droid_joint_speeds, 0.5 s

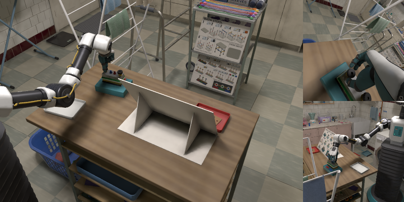R joints 52 25 63 31 -81 -22, 638 -422 129, -1 -1 -100, 98 19 -1, 31, tips 15 24 124, 24 70 125, 7 70 125, -10 40 65, -22 39 57. Torso joints 360. Base. Camera -612 -786 993, 76 7 -65, 9 -100 -1

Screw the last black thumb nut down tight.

[0.20, 0.03, -0.33, 0.24, -0.09, -0.58, 0.79, 0.001, 0.007, 0.000, 0.000, -0.012, 0.001, 0.001, -0.009, 0.001, 0.000, 0.000, 0.000, 0.001, 0.000, 0.003, 0.000, 0.000, 0.000, 0.000]
